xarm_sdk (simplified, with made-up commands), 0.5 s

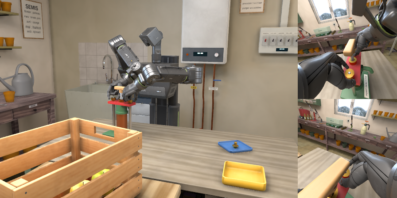R 559 -18 1039, 50 5 -87, 14 -99 2, 20, tips 13 16 104, 13 62 105, 5 37 62, -9 34 56, -18 33 50. L 572 89 1039, -43 -26 -86, -48 88 -2, 21, tips 13 -16 104, 13 -63 105, 5 -36 62, -9 -34 56, -18 -33 50. Base. Camera 1690 732 1302, -88 -42 -20, -43 90 1
right.set_servo_cartesian([559.1, -18.0, 1039.5, 178.9, -29.9, 8.4])
right.set_gripper_position(216)
right.move_thumb(13.2, 16.4, 104.1)
right.move_index(12.6, 62.1, 105.3)
right.move_middle(5.4, 36.8, 61.9)
right.move_ring(-8.6, 33.5, 55.8)
right.move_little(-18.1, 33.0, 49.7)
left.set_servo_cartesian([572.1, 88.7, 1038.8, -178.4, -30.1, -152.4])
left.set_gripper_position(222)
left.move_thumb(12.5, -15.8, 104.5)
left.move_index(12.6, -62.5, 105.3)
left.move_middle(5.4, -36.4, 62.2)
left.move_ring(-8.7, -34.0, 55.8)
left.move_little(-18.3, -33.0, 50.2)
base.move(0.0, 0.0, 0.0)

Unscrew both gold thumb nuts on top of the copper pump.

right.set_servo_cartesian([559.0, -17.4, 1038.9, 178.9, -29.8, 8.5])
right.set_gripper_position(162)
right.move_thumb(12.2, 20.4, 104.1)
right.move_index(12.6, 57.1, 105.3)
right.move_middle(5.4, 37.0, 62.6)
right.move_little(-17.9, 33.0, 49.6)
left.set_servo_cartesian([572.9, 88.9, 1039.1, -178.5, -30.1, -152.2])
left.set_gripper_position(159)
left.move_thumb(12.5, -20.8, 104.5)
left.move_index(12.6, -57.5, 105.3)
left.move_middle(5.4, -36.4, 61.9)
left.move_little(-18.1, -33.0, 50.3)
base.move(0.1, 0.0, 0.0)
